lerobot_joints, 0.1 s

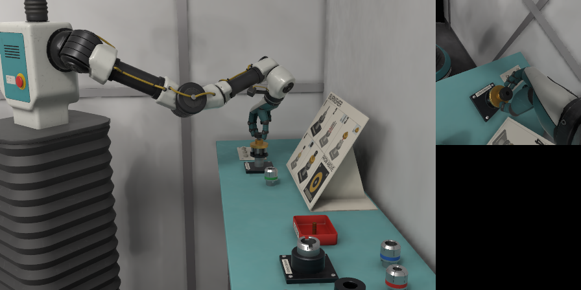R joints 51 32 55 59 -103 -76, 547 -411 128, 0 0 -100, 36 93 0, 39, tips 15 20 124, 24 74 126, 6 74 125, -10 40 66, -21 39 60. Torso joints 430. Base. Camera -884 -1445 578, 73 63 -27, 65 -76 -2
{"j1.pos": 50.9, "j2.pos": 31.8, "j3.pos": 55.4, "j4.pos": 58.7, "j5.pos": -103.4, "j6.pos": -76.4, "grip.pos": 41, "thumb_x.pos": 15.0, "thumb_y.pos": 19.7, "thumb_z.pos": 124.4, "index_x.pos": 23.9, "index_y.pos": 73.7, "index_z.pos": 125.6, "middle_x.pos": 6.4, "middle_y.pos": 74.0, "middle_z.pos": 125.3, "ring_x.pos": -9.8, "ring_y.pos": 40.0, "ring_z.pos": 66.1, "little_x.pos": -21.0, "little_y.pos": 39.3, "little_z.pos": 59.6, "t1.pos": 430.0, "forward.pos": 0.0, "left.pos": 0.0, "turn_left.pos": 0.0}

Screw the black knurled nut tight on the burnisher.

{"j1.pos": 58.2, "j2.pos": 29.6, "j3.pos": 43.8, "j4.pos": 54.1, "j5.pos": -107.4, "j6.pos": -89.2, "grip.pos": 41, "thumb_x.pos": 15.1, "thumb_y.pos": 19.5, "thumb_z.pos": 124.4, "index_x.pos": 23.8, "index_y.pos": 72.8, "index_z.pos": 125.5, "middle_x.pos": 6.4, "middle_y.pos": 73.8, "middle_z.pos": 125.3, "ring_x.pos": -9.9, "ring_y.pos": 40.0, "ring_z.pos": 66.2, "little_x.pos": -20.7, "little_y.pos": 39.4, "little_z.pos": 59.6, "t1.pos": 430.0, "forward.pos": 0.0, "left.pos": 0.0, "turn_left.pos": 0.0}
